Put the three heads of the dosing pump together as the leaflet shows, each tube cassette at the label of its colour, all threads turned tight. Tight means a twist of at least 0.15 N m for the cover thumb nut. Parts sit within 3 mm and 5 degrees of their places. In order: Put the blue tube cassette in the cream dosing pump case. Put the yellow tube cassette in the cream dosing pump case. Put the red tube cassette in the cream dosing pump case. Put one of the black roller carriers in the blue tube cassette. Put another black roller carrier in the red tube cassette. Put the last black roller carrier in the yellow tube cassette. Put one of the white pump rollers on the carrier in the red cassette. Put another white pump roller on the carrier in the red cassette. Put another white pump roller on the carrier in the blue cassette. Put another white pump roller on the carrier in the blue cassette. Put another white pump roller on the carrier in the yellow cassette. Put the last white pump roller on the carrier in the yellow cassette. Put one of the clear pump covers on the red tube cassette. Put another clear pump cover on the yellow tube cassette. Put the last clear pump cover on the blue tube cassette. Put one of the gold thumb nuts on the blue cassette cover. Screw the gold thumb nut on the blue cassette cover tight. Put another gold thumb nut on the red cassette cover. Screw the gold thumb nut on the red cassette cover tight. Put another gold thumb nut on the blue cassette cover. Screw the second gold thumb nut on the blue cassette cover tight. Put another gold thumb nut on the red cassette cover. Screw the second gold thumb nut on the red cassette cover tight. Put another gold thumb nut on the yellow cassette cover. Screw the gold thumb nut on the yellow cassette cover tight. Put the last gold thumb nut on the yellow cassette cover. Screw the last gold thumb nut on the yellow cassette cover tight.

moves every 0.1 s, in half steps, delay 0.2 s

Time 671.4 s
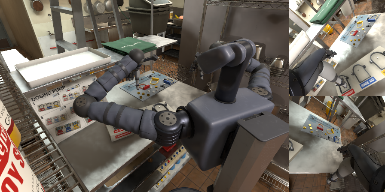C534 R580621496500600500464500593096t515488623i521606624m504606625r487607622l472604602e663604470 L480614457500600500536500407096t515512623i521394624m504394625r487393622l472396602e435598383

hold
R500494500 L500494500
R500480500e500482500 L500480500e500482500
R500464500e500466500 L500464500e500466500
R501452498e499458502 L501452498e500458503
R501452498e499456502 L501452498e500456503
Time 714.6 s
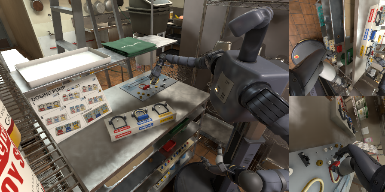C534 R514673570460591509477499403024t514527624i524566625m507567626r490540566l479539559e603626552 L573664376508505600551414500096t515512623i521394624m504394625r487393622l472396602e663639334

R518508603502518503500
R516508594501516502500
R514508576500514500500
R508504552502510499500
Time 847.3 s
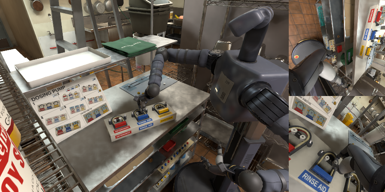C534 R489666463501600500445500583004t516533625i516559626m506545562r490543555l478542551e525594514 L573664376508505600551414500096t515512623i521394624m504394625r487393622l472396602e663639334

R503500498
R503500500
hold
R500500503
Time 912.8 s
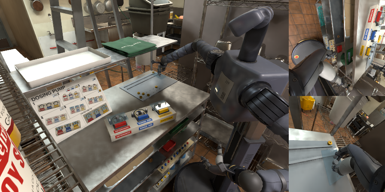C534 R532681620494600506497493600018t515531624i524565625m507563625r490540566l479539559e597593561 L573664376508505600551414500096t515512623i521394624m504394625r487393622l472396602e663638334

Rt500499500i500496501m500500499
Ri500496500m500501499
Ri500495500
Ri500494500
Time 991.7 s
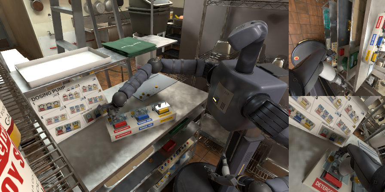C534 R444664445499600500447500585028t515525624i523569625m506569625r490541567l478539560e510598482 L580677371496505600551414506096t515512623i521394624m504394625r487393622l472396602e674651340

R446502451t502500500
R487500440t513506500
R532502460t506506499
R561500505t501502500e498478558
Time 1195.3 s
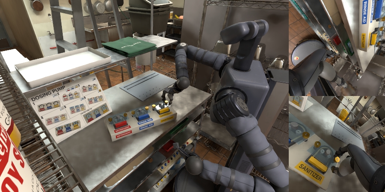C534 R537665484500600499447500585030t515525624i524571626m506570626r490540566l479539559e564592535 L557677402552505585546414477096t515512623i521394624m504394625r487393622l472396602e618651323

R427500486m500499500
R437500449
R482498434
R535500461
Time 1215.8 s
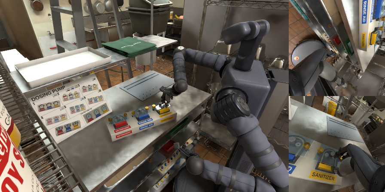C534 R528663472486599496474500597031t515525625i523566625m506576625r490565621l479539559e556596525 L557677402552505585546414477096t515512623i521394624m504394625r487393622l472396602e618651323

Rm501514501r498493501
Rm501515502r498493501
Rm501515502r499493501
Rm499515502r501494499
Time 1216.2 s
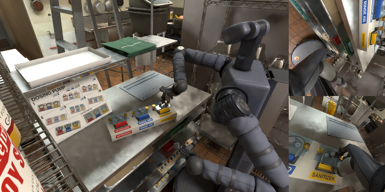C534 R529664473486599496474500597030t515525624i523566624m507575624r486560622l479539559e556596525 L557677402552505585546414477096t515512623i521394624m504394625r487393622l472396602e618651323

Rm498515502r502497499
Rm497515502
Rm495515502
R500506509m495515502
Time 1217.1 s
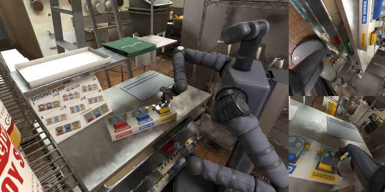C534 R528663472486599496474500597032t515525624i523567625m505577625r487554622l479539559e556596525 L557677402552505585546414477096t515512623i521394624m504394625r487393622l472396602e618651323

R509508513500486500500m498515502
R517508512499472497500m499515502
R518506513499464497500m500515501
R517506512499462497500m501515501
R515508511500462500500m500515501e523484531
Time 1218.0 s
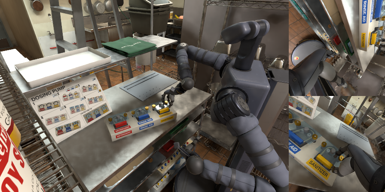C534 R533664474489599491435499576040t515525624i524569625m506592626r487554622l479539559e564591535 L557677402552505585546414477096t515512623i521394624m504394625r487393622l472396602e618651323

R512500503500462500500m499503498e536484536
R510500507500460500500m500495500e542486534
R510500507500460500500m499493501e544488538
R510500507500462500500e545490536
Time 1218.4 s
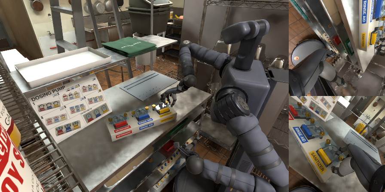C534 R536664474493599488413500550045t515525624i524569625m505601624r487554622l479539559e572588542 L557677402552505585546414477096t515512623i521394624m504394625r487393622l472396602e618650324

R507500508499464502500e547492532
R505500504498478499500
R502498501m500499500
R500500500500500500500
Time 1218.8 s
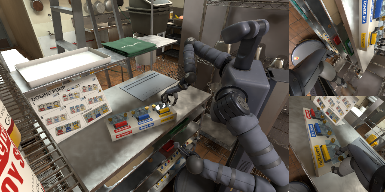C534 R538665476495599487404499528043t515525624i524569625m504597625r487554622l479539559e580586548 L557677402552505585546414477096t515512623i521394624m504394625r487393622l472396602e618651324

hold
hold
hold
Rm500487500r501507499
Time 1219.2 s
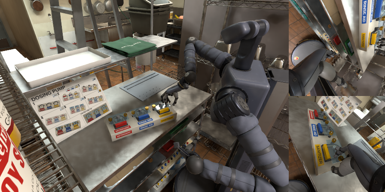C534 R538664476496599487404500527042t515525624i524569625m504596625r487554622l479539559e580586549 L557677402552505585546414477096t515512623i521394624m504394625r487393622l472396602e618651324

hold
Rr500507500
Rm500487499r500509501
Rr500510501
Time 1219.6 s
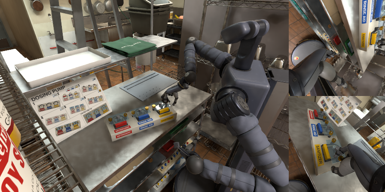C534 R538664476496599487404500528039t515525624i524569625m505589625r488558620l479539559e580586549 L557677402552505585546414477096t515512623i521394624m504394625r487393622l472396602e618650324

Rm499487499r500511502
Rm499488499r500514503
Rr500514504
Rr500514504
Rr500514504
Rr499514504
hold
R498502499500502500500
R495502498500516500500r499515504
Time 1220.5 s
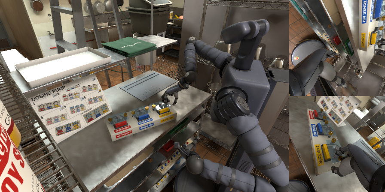C534 R538664476496599487404500528039t515525624i524569625m505589626r488560620l479539559e580586548 L557677402552505585546414477096t515512623i521394624m504394625r487393622l472396602e618651324

R492504494498532499500
R488504492498538499500
R488504492500538500500r500515503e453510463
R487504494500540500500r502515503e455510460
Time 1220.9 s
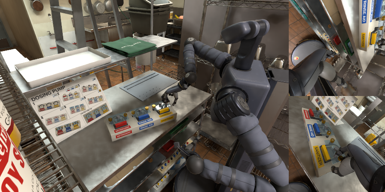C534 R536664475493599488411500545038t515525624i524569625m506588626r487561620l479539559e574588544 L557677402552505585546414477096t515512623i521394624m504394625r487393622l472396602e618650324

R486504496498540499500r503515503e462516463
R486504496498540499500e466514469
R486504496498538499500r504515503
R488504497497524501500
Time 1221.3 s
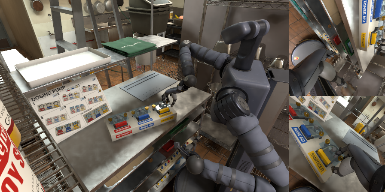C534 R534664474490599490428500569038t515525624i524569625m508588626r487563620l479539559e565590536 L557677402552505585546414477096t515512623i521394624m504394625r487393622l472396602e618650324

Rr504515503
hold
R495504502500500500500r503515503
Rr502515503
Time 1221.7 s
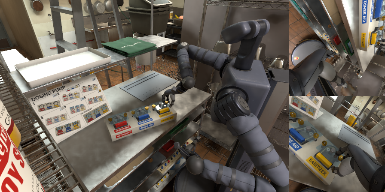C534 R534664473489599491436500577038t515525624i524569625m508588626r488564620l479539559e563591534 L557677402552505585546414477096t515512623i521394624m504394625r487393622l472396602e618650324

R495504502499504502500r501515503
R491504500497516501500
R487504500498530499500r500515503
R484504501498538499500
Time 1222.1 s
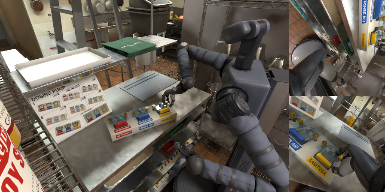C534 R533664473489599492438499578038t515525624i524569625m508588626r488563620l479539559e562592532 L557677402552505585546414477096t515512623i521394624m504394625r487393622l472396602e618650324

R484504501499540502500e480514476
R485506504499540502500e483514479
R485506504499538502500r503514503e485514480
R489506504498524499500e492514488
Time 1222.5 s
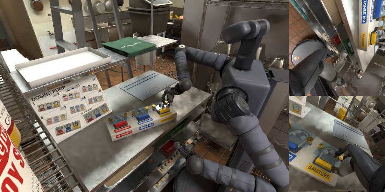C534 R531664473487599495465500594038t515525624i524569625m508587626r486565620l479539559e557595527 L557677402552505585546414477096t515512623i521394624m504394625r487393622l472396602e618650324

Rr504512503e499510497
R494504504499502502500r504511503
Rr504509503
R494506504499504502500r504508503
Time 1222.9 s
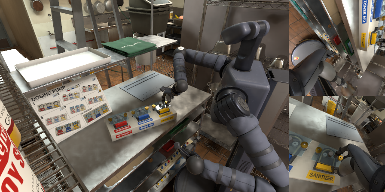C534 R530664474487599497475500597038t515525624i524569625m509587626r486566621l479539559e556597525 L557677402552505585546414477096t515512623i521394624m504394625r487393622l472396602e618651323

R489506504497516501500e496498494
R487506505497532501500e489484480
R484506506499538502500e490510484
R481506507497536501500r504510503e496554498
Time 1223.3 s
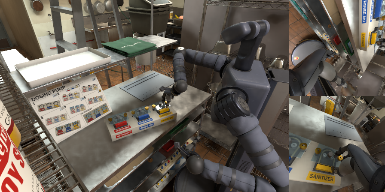C534 R529664474487599498487500599037t515525624i524569625m509586626r487565621l479539559e555595523 L558677402552505585546414477096t515512623i521394624m504394625r487393622l472396602e618650324

R483506508497522501500e502552505
Rr504510502
hold
R491506505499502502500
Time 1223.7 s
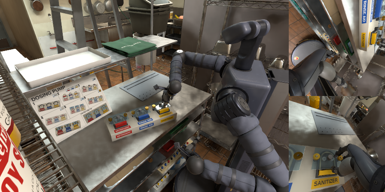C534 R528664475487599500503500600037t515525624i524569625m509586626r486565621l479539559e554602523 L558677402552505585546414477096t515512623i521394624m504394625r487393622l472396602e618650324

R491506505
hold
R491506505m500502500r503498502
Rm501512500r502493501
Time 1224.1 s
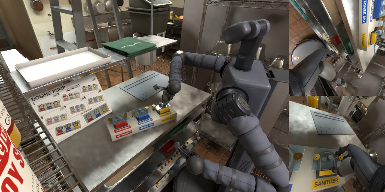C534 R527664475488599501504500600037t515525624i524569625m509586626r486566621l479539559e554602523 L558677402552505585546414477096t515512623i521394624m504394625r487393622l472396602e618650324

Rm501516500
Rm500516499
Rm500504499r501499501
Rm500496500r501499501
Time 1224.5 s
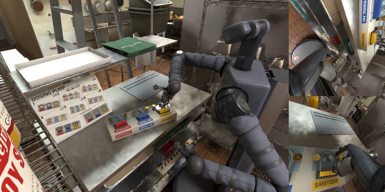C534 R527664475487599500504500600046t515525624i524569625m510603626r488557621l479539559e554603523 L557677402552505585546414477096t515512623i521394624m504394625r487393622l472396602e618651324

Rm500493501r501498501
Rm500495501r501497500
Rm500496500r501497500
Rm500495500r501497500
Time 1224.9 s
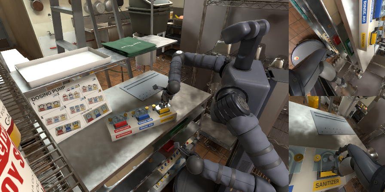C534 R526664475487599500504500600043t515525624i524569625m510597627r489554622l479539559e554603523 L557677402552505585546414477096t515512623i521394624m504394625r487393622l472396602e618650324

Rm500493500
Rm499493500
Rm499494500
R500498500m499498501
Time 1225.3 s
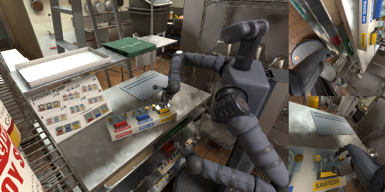C534 R526664475487599501504500600041t515525624i524569625m511592626r490552622l479539559e554603523 L557677402552505585546414477096t515512623i521394624m504394625r487393622l472396602e618650324

R500484500m499502501
R500472500m499506501e502472505
R500478500m497505499e501474503
Rm496503499
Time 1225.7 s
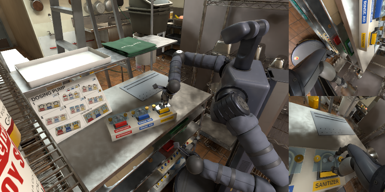C534 R526661475487599500504500600041t515525624i524569625m509593627r490552622l479539559e555600523 L557677402552505585546414477096t515512623i521394624m504394625r487393622l472396602e618650324

Rm496501498
hold
hold
hold
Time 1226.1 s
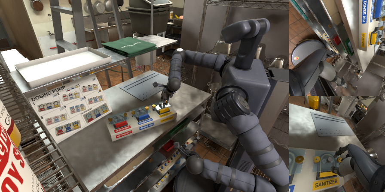C534 R526660475487599500504500600042t515525624i524569625m505596625r490552622l479539559e555599523 L557677402552505585546414477096t515512623i521394624m504394625r487393622l472396602e618650324

R497478512501500498500t500497500i500503500m502492500r500483476e505462502 Le499512497
R489458528501502494500m502488500r500485450e516422509
R478450549500502491500m501488500r500495449e527408517
R467452566500500491500m500488500e537406519
R463456576500500491500m500488500e542408515
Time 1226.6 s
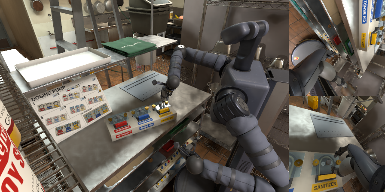C534 R525655479489599500505500600041t515522624i524571625m506587625r490534583l479539559e558585525 L557677402552505585546414477096t515512623i521394624m504394625r487393622l472396602e618651323

R464458574500500491500t500504500i500498500m500499500e537430510
R470462561500500491500t501514497i499494499m500498499r500500497l500500499e527462512
R477472546500500491500t500501500i500499500m500499500r500500499l500500501
R486484526501500494500t500495500i500502500m500494500r500500501l500500501
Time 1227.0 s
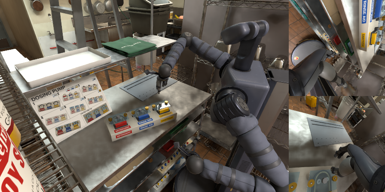C534 R517645495496600500505500600035t515524624i524571625m506577625r490540566l479539559e566571528 L557677402552505585546414477096t515512623i521394624m504394625r487393622l472396602e618651323

Rr500500501
Ri500502500
hold
hold
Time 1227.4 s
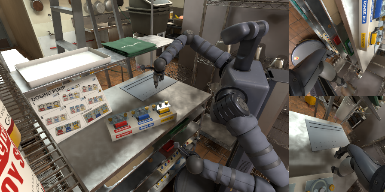C534 R515642500500600500505500600034t515522624i524571625m506572625r490540566l478539560e567570529 L557677402552505585546414477096t515512623i521394624m504394625r487393622l472396602e618651323

hold
hold
hold
hold
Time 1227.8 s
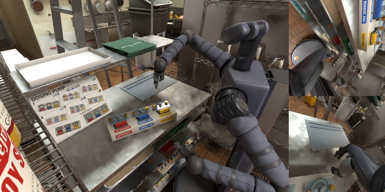C534 R515642500500600500505500600035t515522624i524572625m506572625r490540566l478539560e567570529 L557677402552505585546414477096t515512623i521394624m504394625r487393622l472396602e618651323

hold
hold
hold
hold
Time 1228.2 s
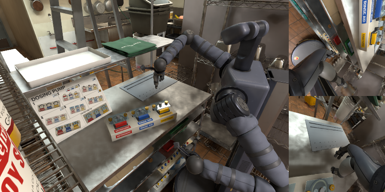C534 R515642500500600500505500600035t515522624i524572625m506572625r490540566l478539560e566570529 L557677402552505585546414477096t515512623i521394624m504394625r487393622l472396602e618651323

hold
hold
hold
hold
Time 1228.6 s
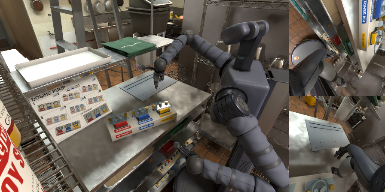C534 R515642500500600500505500600035t515522624i524572625m506572625r490540566l478539560e566570529 L557677402552505585546414477096t515512623i521394624m504394625r487393622l472396602e618651323

done
